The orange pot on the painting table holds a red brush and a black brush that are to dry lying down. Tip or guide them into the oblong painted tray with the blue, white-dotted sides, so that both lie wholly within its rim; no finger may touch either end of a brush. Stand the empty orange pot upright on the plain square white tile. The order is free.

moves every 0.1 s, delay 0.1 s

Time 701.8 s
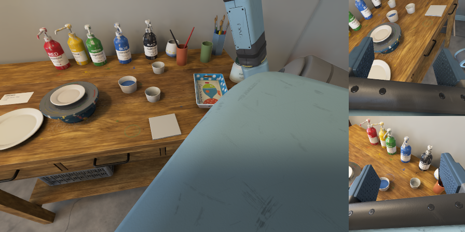C547 R494515404430520568564477573094e572595371 L372559290568521571559543431094e383607188

hold
Re509495499
Re522488498
Re529483497
Re529481497
Re527481496
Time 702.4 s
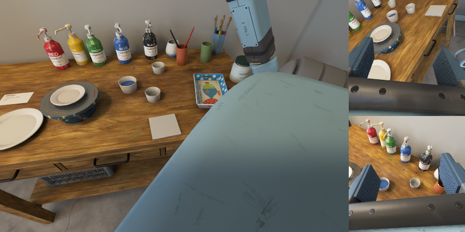C547 R494515404430520568564477573094e583588370 L371559290568521571559543431094e383607188

Re525481496
Re523481496
Re522481496
Re520482495
Re518483495
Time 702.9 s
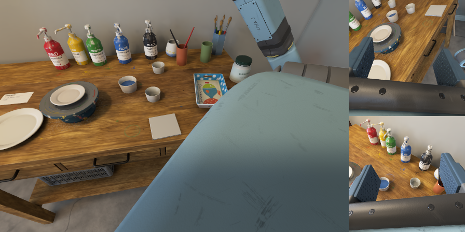C547 R494515404429520568564478573094e596578368 L372559290568521571559543431094e383607188

Re516483496
Re515483496
Re514484496
Re514484495
Re512485495
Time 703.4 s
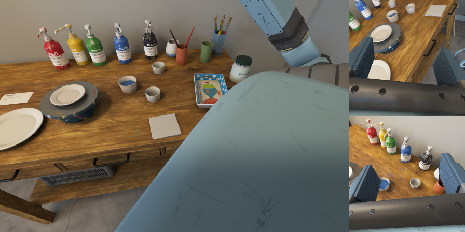C547 R494515404430520568564477573094e604568366 L372559290568521571559543431094e383607188

Re511485496
Re510486496
Re507489497
hold
hold
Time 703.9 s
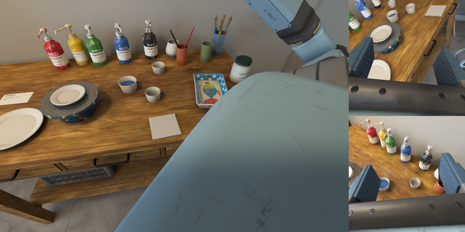C547 R494515404430520568564477573094e608562364 L372559290568521571559543431094e383607188

hold
R502506504498501499500
R505512508496502498500
R508518512494503498500
R510523516492504498500
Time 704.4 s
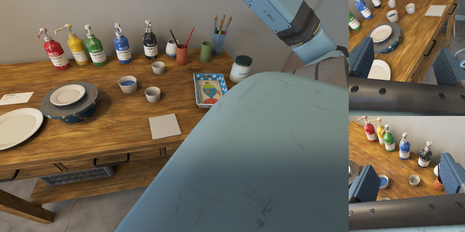C547 R495520407432525569566480573094e609564363 L372559290568521571559543431094e383607188

R513528520490506497500
R514532523488506495500e505501494
R516537526487507495500e507500493
R517540527487507495500e507500493
R518541527488507495500
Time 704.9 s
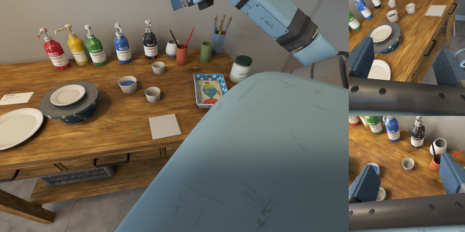C547 R503539421443546568573490568094e612565359 L372559290568521571559543431094e383607188

R518540527488506496500
R517540527489506496500
R517539528490505496500
R515539528492505497500e502497499
R513539527494504498500
